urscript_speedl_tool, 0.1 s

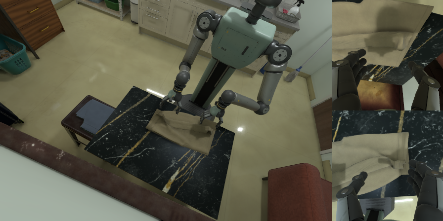R 156 854 521, -16 92 -34, -91 -1 42, 96, tips 0 -58 146, 23 56 147, 0 56 147, -23 56 147. L 435 868 439, -14 94 -31, 95 4 -31, 99, tips 0 59 145, 23 -57 147, 0 -58 147, -23 -57 147. Base. Camera 1709, 13 85 50, 99 -15 0

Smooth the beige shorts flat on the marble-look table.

speedl(in_tool([0.098, -0.030, 0.068, 0.01, -0.46, 0.00]), a=5) # right
rq_move(53) # right
set_thumb([0.000, 0.000, 0.000]) # right
set_index([0.000, 0.000, 0.000]) # right
set_middle([0.000, 0.000, 0.000]) # right
set_ring([0.000, 0.000, 0.000]) # right
speedl(in_tool([-0.081, -0.045, 0.059, -0.05, 0.38, -0.13]), a=5) # left
rq_move(53) # left
set_thumb([0.000, 0.000, 0.000]) # left
set_index([0.000, 0.000, 0.000]) # left
set_middle([0.000, 0.000, 0.000]) # left
set_ring([0.000, 0.000, 0.000]) # left
set_base([0.000, 0.000, 0.00])
